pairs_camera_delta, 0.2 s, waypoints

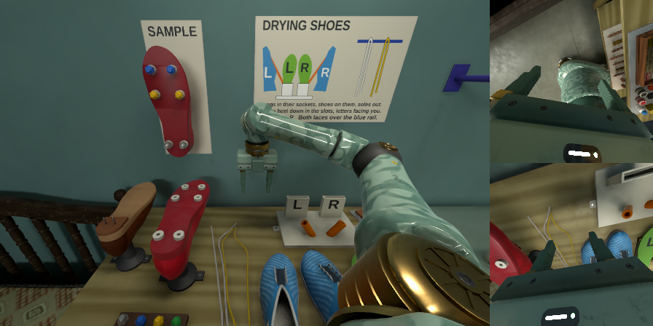R 34 77 574, 0 91 42, 100 0 1, 64. L -253 548 111, 0 91 42, 57 -35 74, 110. Base. Head -55 25. Camera 1267, 0 -91 -42

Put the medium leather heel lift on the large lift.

R: position x=+65 y=+10 z=+14 rotation rx=-0.1 ry=+0.7 rz=-0.2 | L: position x=+0 y=+0 z=+0 rotation rx=+0.0 ry=+0.0 rz=+0.1 | base forward=+0 left=+0 turn_left=+0.0
